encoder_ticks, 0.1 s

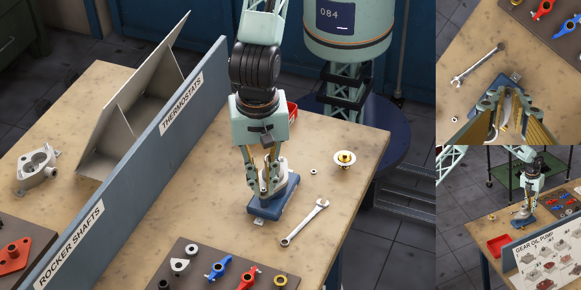R joints -7 52 83 0 45 157, 929 112 97, 0 0 -100, 50 -87 0, 16. Torso joints 165. Camera 1946 618 1296, -63 -38 -68, -44 89 -9
1968,2642,2989,2050,2560,3835,16,165

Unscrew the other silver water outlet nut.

1968,2641,2992,2051,2555,3832,7,165
